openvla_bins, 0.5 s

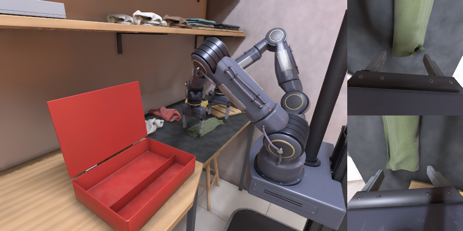R 259 -7 1150, -2 93 38, -76 -26 60, 101. L 96 63 990, -3 92 38, 76 27 -60, 87. Base. Camera 471, 2 -93 -38

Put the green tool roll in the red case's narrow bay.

133 133 144 128 128 128 169 127 141 134 128 128 128 183 128 128 128
